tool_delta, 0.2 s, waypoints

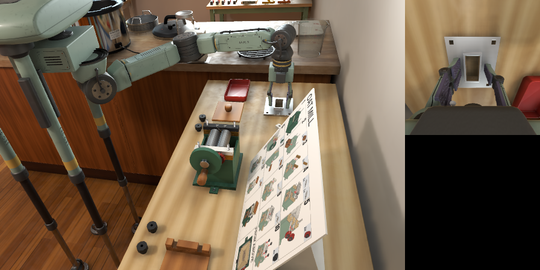R 235 616 1001, 0 100 0, -97 0 24, 51. Base. Camera 645, -5 60 80, 100 9 0

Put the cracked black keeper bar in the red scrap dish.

R501500482500500500500
